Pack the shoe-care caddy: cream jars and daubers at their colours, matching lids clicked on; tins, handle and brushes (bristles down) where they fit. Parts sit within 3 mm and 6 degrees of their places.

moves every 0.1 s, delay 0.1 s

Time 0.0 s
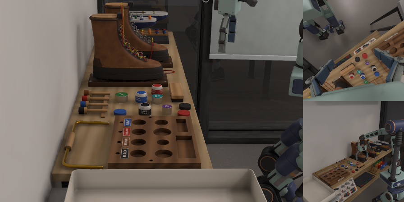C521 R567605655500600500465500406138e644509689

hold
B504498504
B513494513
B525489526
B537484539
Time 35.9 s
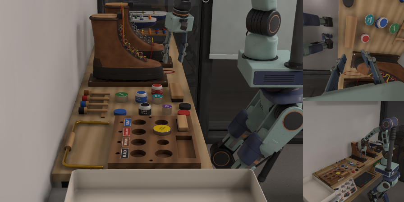C521 R523632717488598514410495457058e599509719

R498500553502494501500
R498500552502494501500
R497500552502494502500
R497500553502494501500
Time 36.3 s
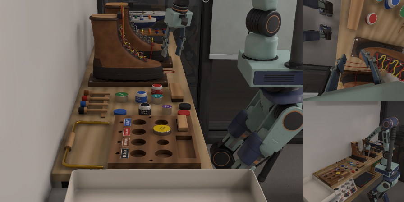C521 R523632740485598514414494449058e601508725

R498500553502494501500
R498500552502494501500
R498500553502494501500
R497500554501494501500
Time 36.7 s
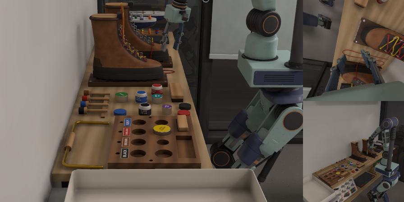C521 R522632763482597514419494441058e598508727

R497500552501493501500e479505505
R497500551502493502500
R498500552502494502500
R498500554502494501500
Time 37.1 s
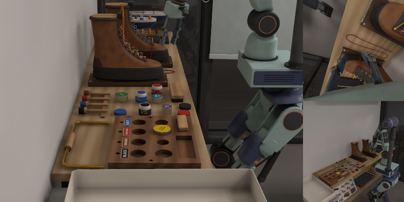C521 R520632787479597513426493434058e589511730

R498500553502493501500
R497500553502493501500
R497500552502494502500
R496500552502494502500
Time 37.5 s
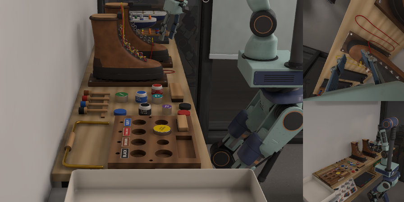C521 R519632811476596513433493426058e579515740

R495500552502493502500
R492500551502492502500
R485499548502490502500
R476499542503488502500
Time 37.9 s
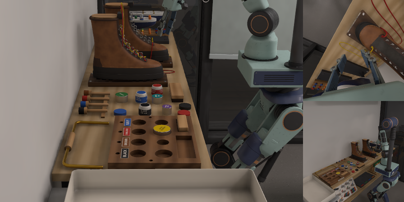C521 R516632833473595511442493419058e572522755

R463500525503486503500
R451500508503484504500
R446500500504483504500
R446500498504483503500e480523510
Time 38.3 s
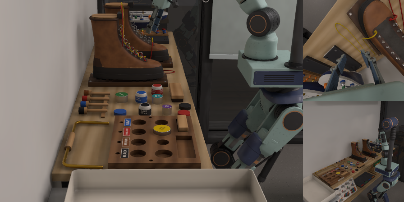C521 R498632843467594508462494408058e565532767

R446499499504483504500e480526512
R445501498503482504500e481531515
R448506499503483504500
R454514499503486504500
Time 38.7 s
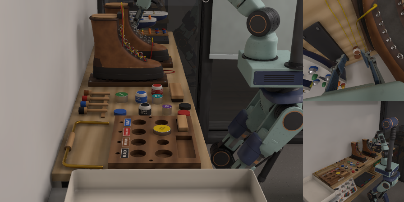C521 R475633842461592502488497401058e556545773

R468527500502490503500
R482536500501494502500
R493530500
R498518499
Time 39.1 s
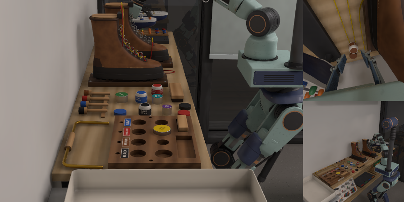C521 R463645842459591498502499400058e550561779

R500508500
hold
hold
hold
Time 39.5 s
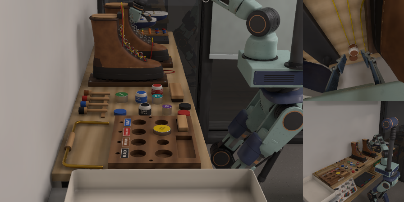C521 R463648842458591499502500400058e549562780

R498504500
R496510500
R492518499
R490521499
R491519500
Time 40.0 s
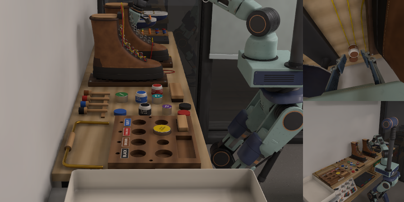C521 R461652842458591499502500400058e548566780

R494513500
R497506500
hold
hold
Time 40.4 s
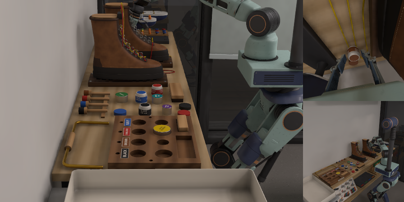C521 R458659842458591499502499400058e546572781

R500499500500500500479
hold
hold
hold
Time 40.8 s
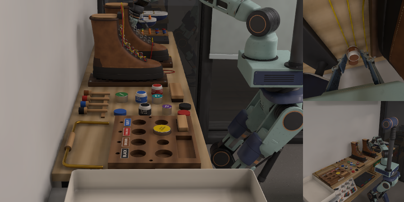C521 R458658842458591499502499400045e546572781

hold
R500501500501500500491
hold
R500501500500500500500
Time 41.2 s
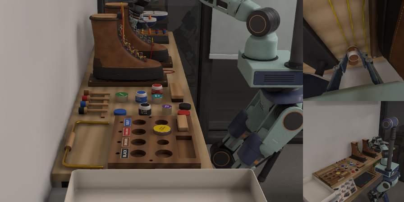C521 R458658842458591499502500400044e546571781

hold
hold
R503495500
R506487500
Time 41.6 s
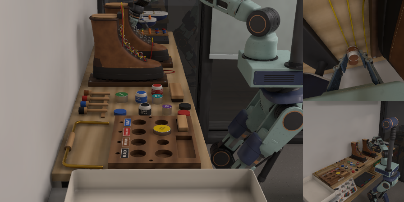C521 R458658842458591499502500400044e546571781

R507471500
R508459500
R506452500
R503448500
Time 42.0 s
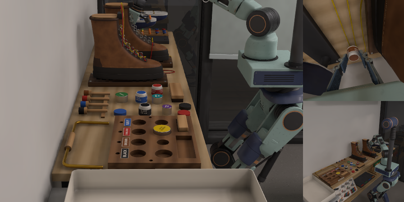C521 R461648842458591499502500400044e549563780

R502447500
R503446501
R506447501
R511450501
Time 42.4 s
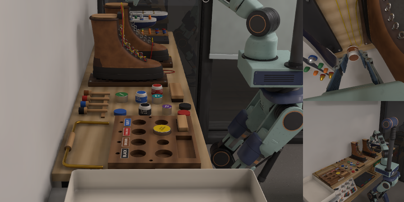C521 R462624842458591499502500400044e552556778

R526465500e514471490
R541482500
R550493500
R552498498
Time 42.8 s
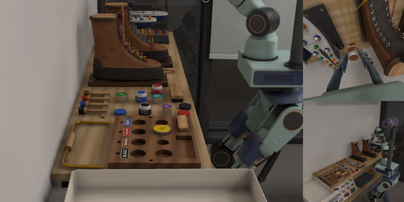C521 R473609842458591499502500400044e558543774

R546500488
R536500476
R522501462
R509500452
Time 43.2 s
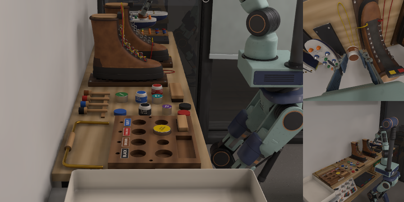C521 R493608837457590499501500400044e571527766

R502500446
R501500446
R500500446
R499499448
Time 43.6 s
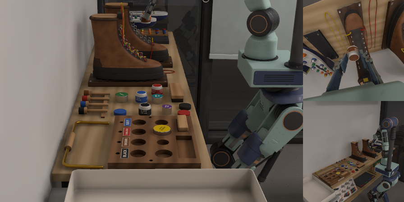C521 R496609814458591500501500400044e580517751

R498500448
R498500448
R499500448
R499499447
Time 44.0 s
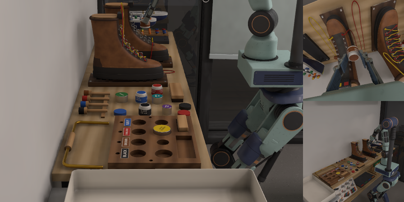C521 R495609791458591500501500400044e588512740

R499499447
R499500447
R498500447
R498499447
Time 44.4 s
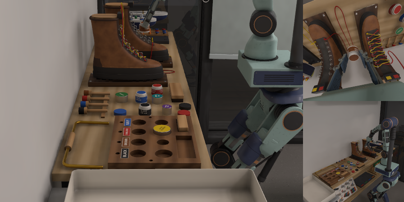C521 R495609768458591500502500400044e597509733

R499499447
R499500448
R499500448
R498500447
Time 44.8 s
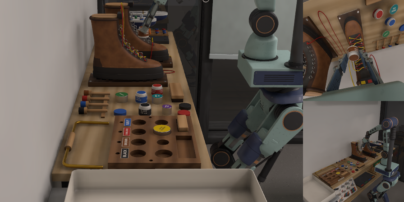C521 R494608744458591500502501400044e602508729

R498499448
R499499448
R499500448
R498500447
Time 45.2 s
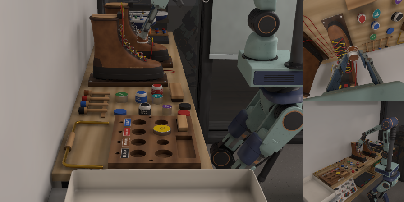C521 R494608721458591500502501400044e602508727

R498500447
R499500447
R499499446
R499500448
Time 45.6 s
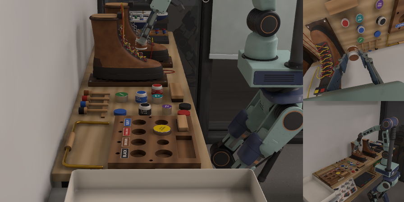C521 R493608697458591500502501400044e598508723

R499500448
R498500446
R498500447
R499501448
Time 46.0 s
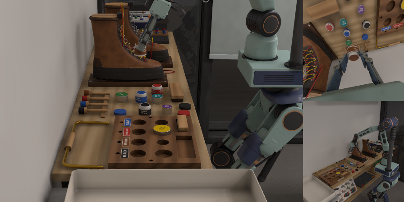C521 R492608674458591500502501400044e591511716

R499504448
R498509448
R498518452
R499527457
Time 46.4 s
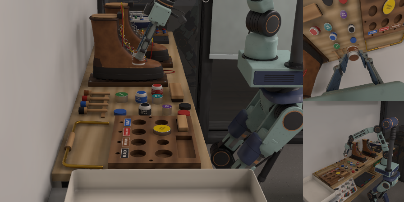C521 R491611651458591500502501400044e582516706

R499537464
R499544473
R499546483
R500541491
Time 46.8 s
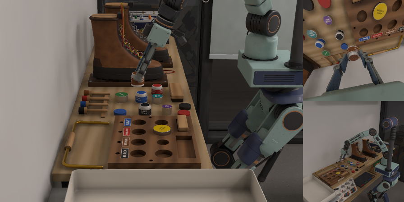C521 R491626635458591500502501400044e574524693

R500530497
R501519500
R500508501
R500502501
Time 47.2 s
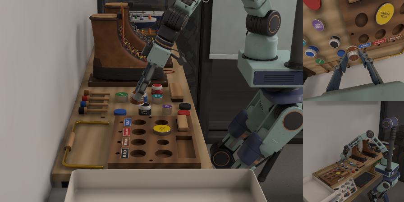C521 R491640632458591499502500400044e570529687

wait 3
R500499500
hold
R499499500
hold
hold
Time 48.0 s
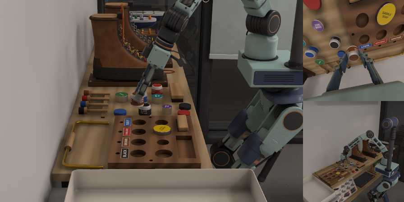C521 R491641632458591499502500400044e570529687

hold
B499502500
B499505500
B500510500
B501516500
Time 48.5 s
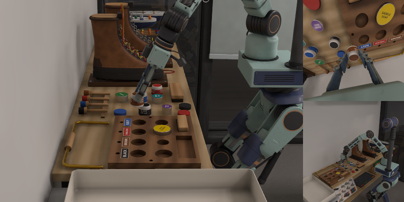C521 R491641631458591499502500400044e570529686

R500500499 B500521500
B500525501
B500528501
B500532501
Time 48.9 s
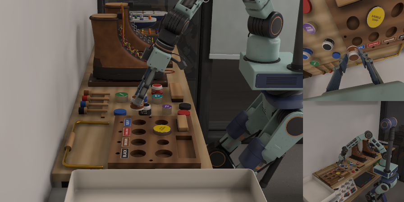C521 R491641623458591499502500400044e570529678

B500534500
B500535500
B500536501
B499536501
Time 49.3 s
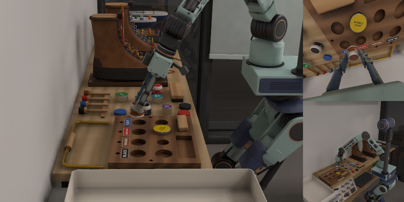C521 R492641608458591499502500400044e571529663

B499534501
B500532500
B500529500
B500526500
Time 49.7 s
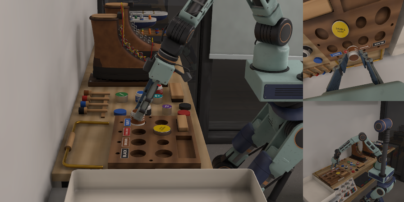C521 R493641592458591499502500400044e572529647

B500522501
B500518501
B500513500
B500507500
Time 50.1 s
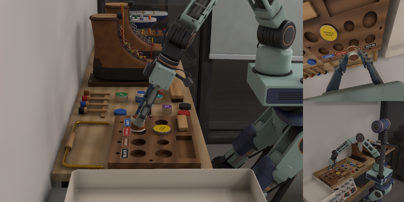C521 R493641582458591499503500400044e572529637

hold
hold
hold
hold
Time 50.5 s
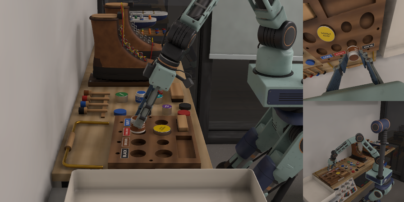C521 R493641580458591499503500400044e572529636

R501505500
R501510500500501500500
R501515500
R501516499
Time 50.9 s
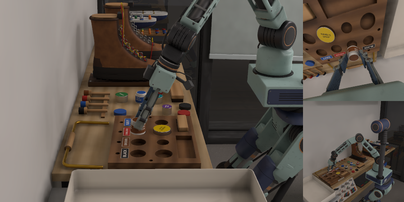C521 R493643580458591499502500400044e572530635

R501513499
R500507500
R500503501
hold
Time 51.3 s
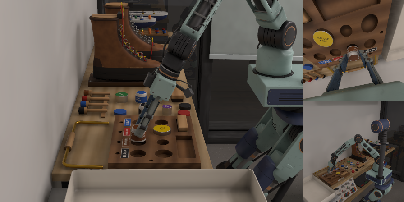C521 R494648580458591499502500400044e571532632

hold
hold
R500501500
R501502500
R501504500
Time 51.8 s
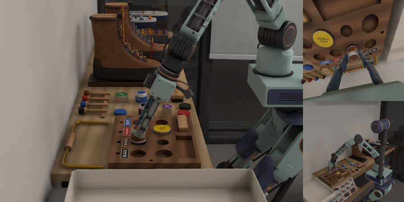C521 R494649580458591499502500400044e571533632

R501504500
R501505500
R501504500
R500504500
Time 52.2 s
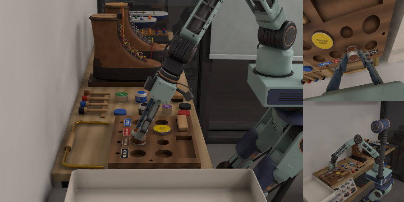C521 R494651580458591499502500400044e570533631

R500505500
R500505500
R500504500
R500504500
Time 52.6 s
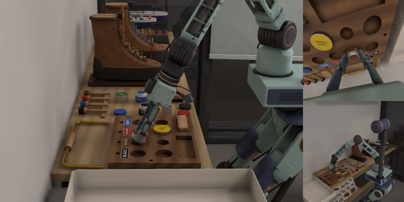C521 R494653580458591499502500400044e570534630

R500504500
R500503500
hold
R500501500
hold
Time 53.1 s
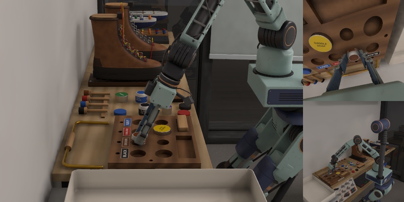C521 R494655580458591499502500400044e570535630

hold
R500501500501500499510
R500499500
R500495500500500500500
R501488501
R501479508500500499500
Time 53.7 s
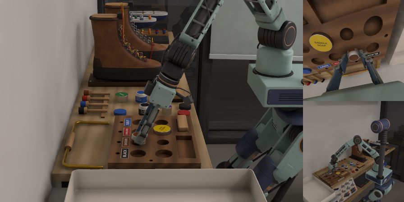C521 R494654580458591500502501400046e570535630

R501476519500500496503
R500480533500500494500
R500487544500500492500
R501494549500500491500
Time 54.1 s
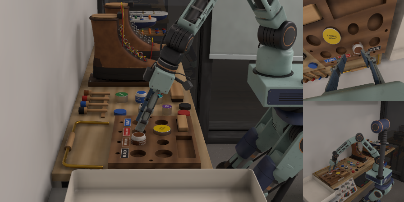C521 R494645588463593500502500400057e570528639

R502497550500500491500
R502499549501500491500
R502500549501500490500
R501500549500500490500
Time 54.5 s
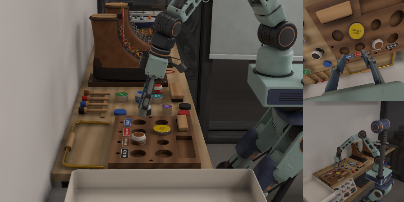C521 R495643610475597500502500400057e569524654

R501501551500500491500
R502502549501500491500
R502503548501500491500
R501506545500500491500
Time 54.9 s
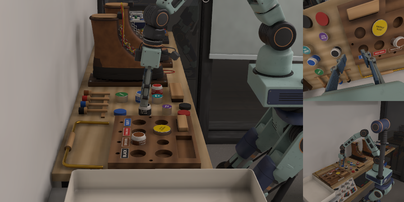C521 R496643631489599500502500400057e566522665

R501508539500500493500
R501509526501500495500e491506514
R501509514
R500506506501501499500
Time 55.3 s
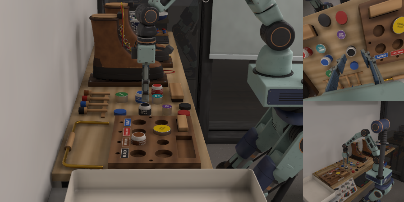C521 R496646648500600500502500400057e563524674

R500503502
R500501500500500500500
R500500500
hold
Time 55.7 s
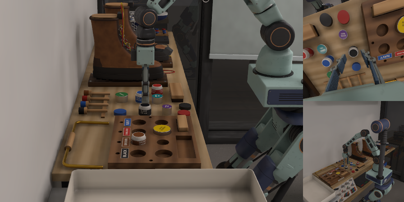C521 R496648650501600500502500400057e561525674

hold
R499505500
R499510501
R499518501
R499522500
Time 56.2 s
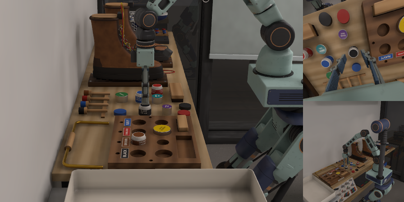C521 R496650650501600500502500400057e560526674

R500520499
R500513500
R500506500
hold
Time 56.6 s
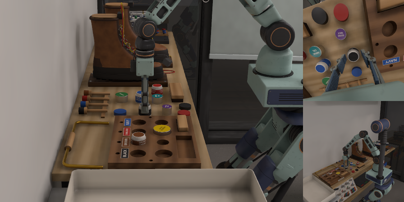C521 R496659650501600500502500400057e556529674

R500500500
R500500501500500500479
hold
R500500500
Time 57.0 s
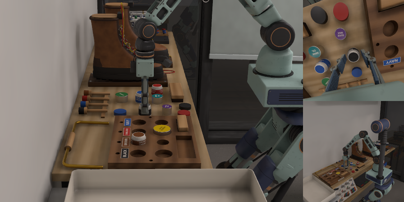C521 R496659650501600500502500400055e556530674

hold
hold
hold
hold
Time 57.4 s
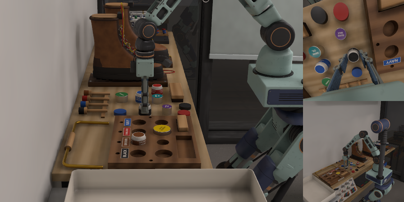C521 R496659650501600500502500400044e556530674

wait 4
R500501500
hold
hold
R500495500
R500487500
R499475496
R499467489
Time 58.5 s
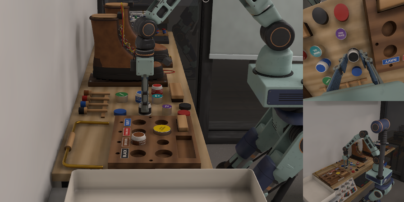C521 R496656650501600500502500400044e557528674

R499468474
R499474461
R498483454
R498489452
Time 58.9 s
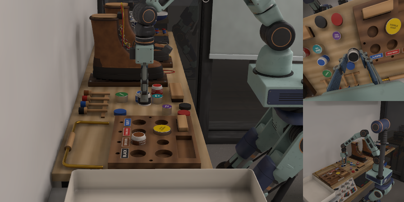C521 R495643639501600500502500400044e562525670

R498493450
R497495449
R497498451
R498499451
